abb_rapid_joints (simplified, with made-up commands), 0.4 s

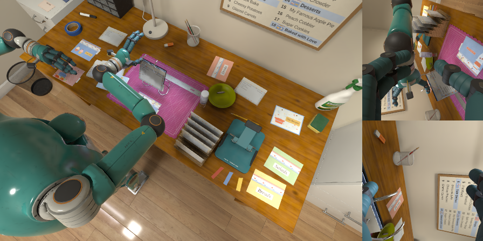R joints 73 19 -63 93 -6 -85 80, 611 48 286, 96 1 -28, 28 0 96, 120, tips 0 -69 146, 12 68 147, -12 68 147. L joints 10 82 0 125 -36 49 121, 342 182 338, 14 -94 -31, -15 29 -95, 30, tips 0 24 145, 12 -23 147, -12 -23 147. Torso joints 484. Base. Camera 212 -457 948, 28 20 -94, 54 -84 -1
T_ROB_R: MoveAbsJ [73.2,18.6,-62.7,93.5,-5.8,-85.5,79.6], v10, fine, tool0;
T_ROB_R: g_MoveTo 119.8;
T_ROB_R: Set_thumb [0.0,-69.4,145.6];
T_ROB_R: Set_index [11.5,67.6,147.0];
T_ROB_R: Set_middle [-11.5,67.6,146.9];
T_ROB_L: MoveAbsJ [9.8,81.7,-0.4,124.7,-35.9,49.4,121.0], v10, fine, tool0;
T_ROB_L: g_MoveTo 29.8;
T_ROB_L: Set_thumb [0.0,23.8,145.4];
T_ROB_L: Set_index [11.5,-23.1,147.0];
T_ROB_L: Set_middle [-11.5,-23.0,146.9];
Set_torso [484.2];
Set_base [0.0,0.0,0.0];

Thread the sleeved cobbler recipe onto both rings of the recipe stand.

T_ROB_R: MoveAbsJ [72.2,19.2,-62.5,98.7,-6.3,-89.7,78.8], v60, fine, tool0;
T_ROB_R: g_MoveTo 120.1;
T_ROB_R: Set_thumb [0.0,-69.3,145.6];
T_ROB_R: Set_index [11.5,67.9,146.9];
T_ROB_R: Set_middle [-11.5,67.9,146.8];
T_ROB_L: MoveAbsJ [12.0,80.0,0.5,122.4,-32.6,56.0,118.2], v50, fine, tool0;
T_ROB_L: g_MoveTo 29.5;
T_ROB_L: Set_index [11.5,-23.4,146.9];
T_ROB_L: Set_middle [-11.5,-23.1,146.8];
Set_base [0.0,-0.1,0.0];
